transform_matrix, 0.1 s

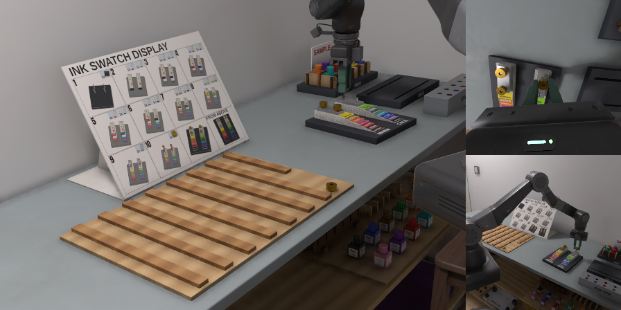R 711 -134 79, 0 0 -100, 54 -84 0, 20. Base. Camera -626 911 566, 82 -43 -37, -48 -88 -4
matrix: 0.840 0.542 0.003 0.711 0.542 -0.840 0.001 -0.134 0.003 0.001 -1.000 0.079; gripper: 0.020
base: 0.000 0.000 0.000

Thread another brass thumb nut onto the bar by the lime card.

matrix: 0.840 0.542 0.003 0.711 0.542 -0.840 0.000 -0.134 0.003 0.001 -1.000 0.075; gripper: 0.000
